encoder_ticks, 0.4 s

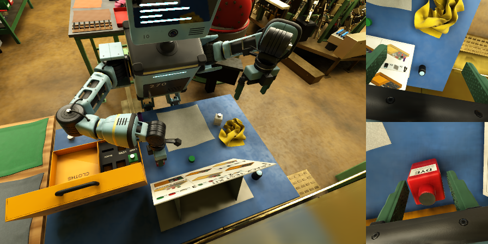R joints 120 36 -91 106 -90 88 -20, 494 -144 45, 1 0 -100, 100 0 1, 56. L joints 162 41 -100 90 123 -108 51, 470 240 339, 0 0 -100, 0 100 0, 110. Torso joints 376. Base. Camera 864 -199 812, -56 24 -80, 32 95 6
3412,2456,1008,3249,1021,3054,1818,56,3892,2516,907,3074,3443,819,2633,110,376,0,0,2048

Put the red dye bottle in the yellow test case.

3412,2456,1008,3249,1021,3055,1815,38,3892,2516,907,3074,3443,819,2633,110,376,0,0,2048
